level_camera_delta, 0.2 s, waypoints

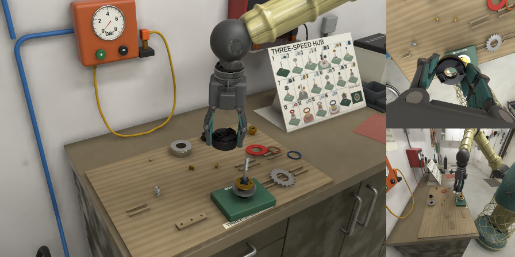R 79 451 736, 0 100 0, 99 0 -11, 60. Camera 654, 0 51 86, 100 -1 0

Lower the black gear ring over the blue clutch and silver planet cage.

R553518483500513499490
